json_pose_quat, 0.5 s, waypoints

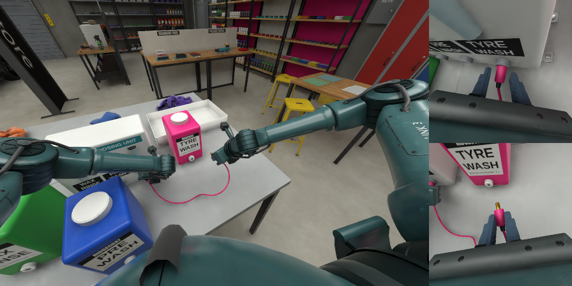R 502 -132 145, 54 30 -79, 48 -88 0, 17. L 547 175 51, 43 55 -71, 23 -83 -50, 36. Base. Head -15 42. Camera 110 -21 586, 72 -19 -67, -25 -97 0
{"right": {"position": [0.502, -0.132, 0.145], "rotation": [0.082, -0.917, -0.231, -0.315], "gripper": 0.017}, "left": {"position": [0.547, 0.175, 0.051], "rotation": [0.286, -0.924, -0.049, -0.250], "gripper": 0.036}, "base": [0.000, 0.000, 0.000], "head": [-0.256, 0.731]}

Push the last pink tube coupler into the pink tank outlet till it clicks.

{"right": {"position": [0.554, -0.061, 0.048], "rotation": [0.032, -0.953, -0.107, -0.282], "gripper": 0.000}, "left": {"position": [0.537, 0.133, 0.205], "rotation": [0.228, -0.934, -0.010, -0.276]}}
